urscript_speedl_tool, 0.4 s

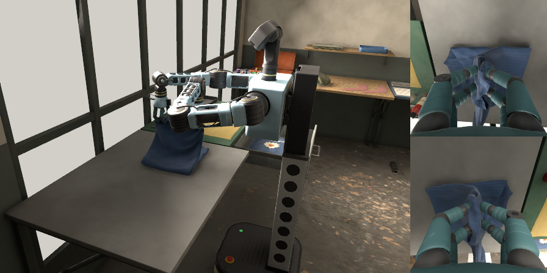R -208 592 1534, 2 100 3, 37 -3 93, 3, tips 19 -11 128, 19 8 127, -19 10 128, -19 -8 128. L -25 593 1463, 1 100 3, -34 4 -94, 1, tips 18 10 128, 19 -7 127, -19 -8 128, -19 10 129. Base. Camera 1512, 1 40 91, 100 -3 0

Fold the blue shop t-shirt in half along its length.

speedl(in_tool([0.001, -0.001, 0.000, 0.00, 0.00, 0.00]), a=5) # right
rq_move(255) # right
set_thumb([0.000, 0.000, 0.000]) # right
set_index([0.000, 0.000, 0.000]) # right
set_middle([0.000, 0.000, 0.000]) # right
set_ring([0.000, 0.000, 0.000]) # right
speedl(in_tool([-0.001, 0.001, 0.000, 0.00, 0.00, 0.00]), a=5) # left
rq_move(255) # left
set_thumb([0.000, 0.000, 0.000]) # left
set_index([0.000, 0.000, 0.000]) # left
set_middle([0.000, 0.000, 0.000]) # left
set_ring([0.000, 0.000, 0.000]) # left
set_base([0.000, 0.001, 0.000])
